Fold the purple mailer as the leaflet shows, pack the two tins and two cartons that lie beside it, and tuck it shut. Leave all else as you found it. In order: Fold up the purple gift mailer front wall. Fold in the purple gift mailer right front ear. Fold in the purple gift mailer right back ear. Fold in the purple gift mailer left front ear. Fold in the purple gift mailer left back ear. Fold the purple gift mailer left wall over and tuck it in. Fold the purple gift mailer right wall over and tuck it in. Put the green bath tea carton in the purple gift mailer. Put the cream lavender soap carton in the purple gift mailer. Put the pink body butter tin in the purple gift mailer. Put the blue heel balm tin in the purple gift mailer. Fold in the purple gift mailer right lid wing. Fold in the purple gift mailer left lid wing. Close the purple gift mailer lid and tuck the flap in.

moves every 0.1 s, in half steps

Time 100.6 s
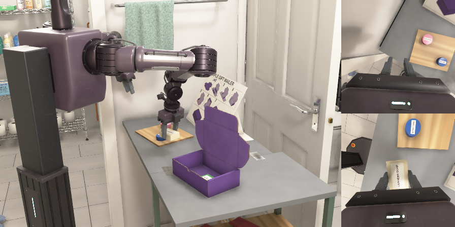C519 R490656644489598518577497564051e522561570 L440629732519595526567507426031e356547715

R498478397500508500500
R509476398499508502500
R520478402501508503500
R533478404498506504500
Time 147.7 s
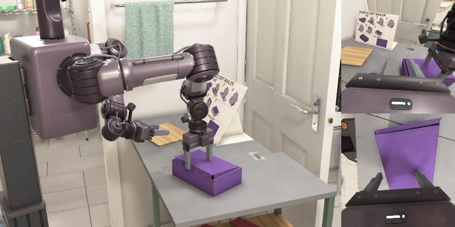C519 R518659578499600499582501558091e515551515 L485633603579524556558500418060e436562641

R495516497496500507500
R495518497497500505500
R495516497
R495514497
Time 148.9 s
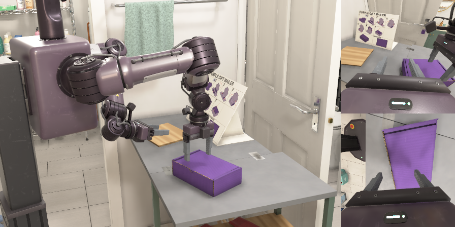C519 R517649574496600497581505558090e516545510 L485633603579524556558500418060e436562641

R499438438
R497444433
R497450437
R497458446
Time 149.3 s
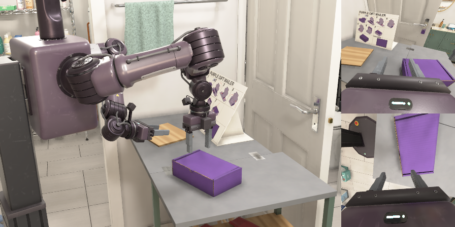C519 R517636560496600498582505558070e516538494 L485633603579524556558500418060e436562641

R497476467
hold
hold
hold
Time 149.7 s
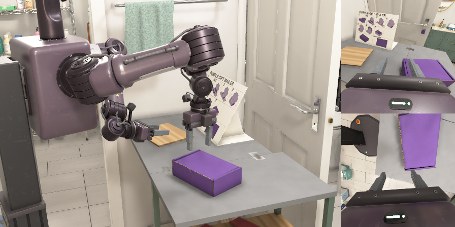C519 R517632556496600497582505558070e516537489 L485633603579524556558500418060e436562641

hold
hold
hold
hold
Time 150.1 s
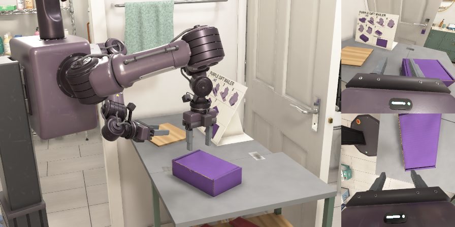C519 R517633556496600497582505558070e516537489 L485633603579524556558500418060e436562641

hold
hold
hold
hold
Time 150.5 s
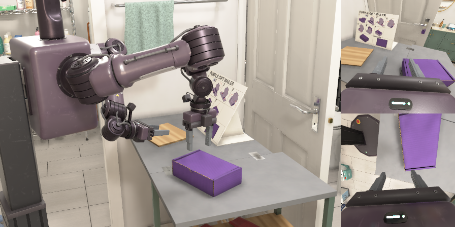C519 R517633556496600497582505558070e516537489 L485633603579524556558500418060e436562641

done
